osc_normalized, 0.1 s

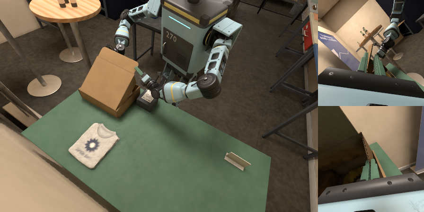R 511 -307 156, 97 19 -17, 17 -97 -16, 3. L 392 -38 255, -1 -98 19, -54 -15 -83, 18. Base. Camera 856 548 900, -46 -36 -81, -72 69 10

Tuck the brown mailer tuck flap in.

[0.000, 0.000, 0.000, 0.000, 0.000, 0.000, 0.94, -0.005, -0.006, 0.007, 0.000, 0.000, 0.000, 0.68, 0.000, 0.000, 0.000]
